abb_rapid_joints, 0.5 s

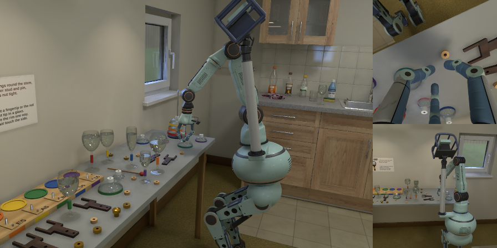R joints -26 4 129 -6 36 -8, 296 157 87, 0 3 -100, 79 61 2, 37, tips 0 -8 146, 25 14 147, -37 21 147. Torso joints 154. Base. Camera -322 1780 611, 34 -91 -24, -93 -36 4
MoveAbsJ [-25.7,4.1,129.3,-5.6,35.7,-8.0], vmax, fine, tool0;
g_MoveTo 36.8;
Set_thumb [0.0,-8.1,146.2];
Set_index [24.8,14.1,146.5];
Set_middle [-37.0,21.2,146.9];
Set_torso [154.4];
Set_base [0.0,0.0,0.0];

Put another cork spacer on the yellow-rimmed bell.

MoveAbsJ [-31.6,7.3,128.1,-10.0,35.3,-1.6], vmax, fine, tool0;
g_MoveTo 37.5;
Set_thumb [0.0,-8.6,146.2];
Set_index [25.0,14.2,147.0];
Set_middle [-36.7,21.7,147.0];
Set_base [-0.2,0.2,0.0];
